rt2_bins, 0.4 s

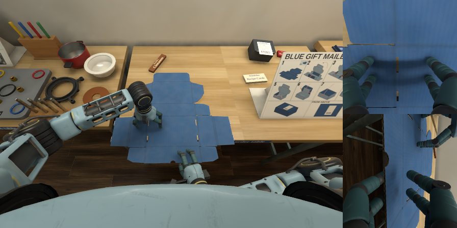R 259 -53 25, 81 26 -53, 54 1 84, 26, tips 19 -23 132, 19 19 131, -19 19 131, -19 -21 131. L 418 102 16, 0 0 -100, 0 -100 0, 87, tips 18 52 131, 19 -52 131, -19 -52 131, -19 54 131. Base. Head 0 60. Camera 116 -1 632, 49 0 -87, -1 -100 0

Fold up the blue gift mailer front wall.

0 132 127 133 128 162 129 239 128 127 128 128 123 128 128 123 128 128 127 128 128 128 128 128 128 128 107 128 127 128 128 128 128 128 128 128 128 127 128 128 128 128 128 128
